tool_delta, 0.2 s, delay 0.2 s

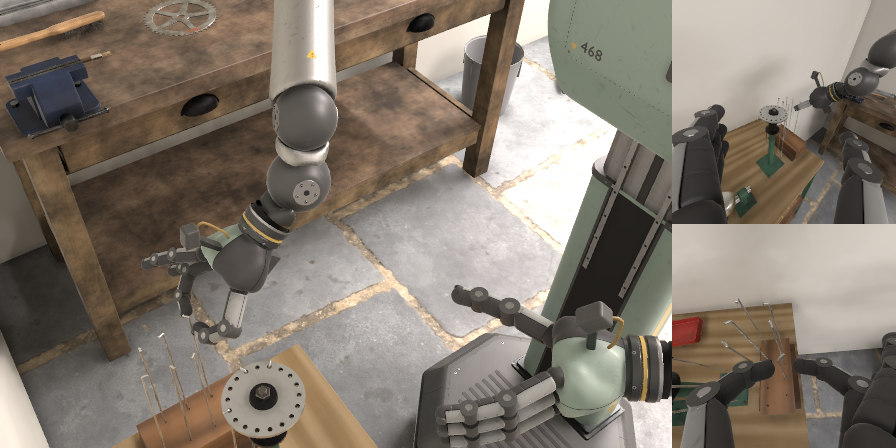R -181 713 512, -60 68 -41, -55 1 83, 18, tips 0 -19 129, 23 102 129, 0 17 131, -23 102 129. L 126 568 370, -96 20 20, 19 -3 98, 126, tips 0 76 145, 23 -74 147, 0 -74 147, -23 -74 147. Base. Camera 1761, 0 72 70, 100 -1 0

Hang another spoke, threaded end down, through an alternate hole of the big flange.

R500498500500500500490t500505500i500500500m500494500r500500500 L500500500 B500500500
